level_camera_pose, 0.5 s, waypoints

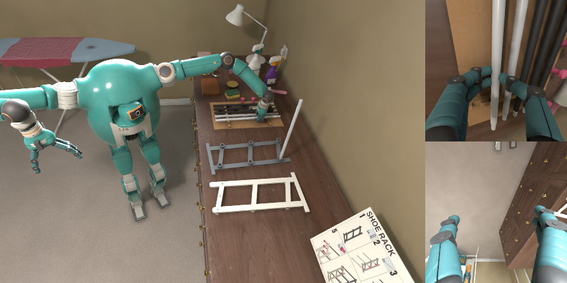R -534 753 598, 17 99 -3, 89 -14 44, 126, tips 0 -75 146, 12 74 147, -12 74 147. L 331 1066 1248, -4 94 34, -10 -35 93, 8, tips 0 12 143, 12 -13 146, -12 -13 146. Base. Camera 1105, 3 72 69, 100 -4 0
R366688399517599497589486544126t500500500i500500500m500500500 L583766562496594534490465593008t500500500i500500500m500500500 B500500500

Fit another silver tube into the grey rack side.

R366688399518598496589486544126 L580752552484597519481478596000t500467477i500532482m500531483
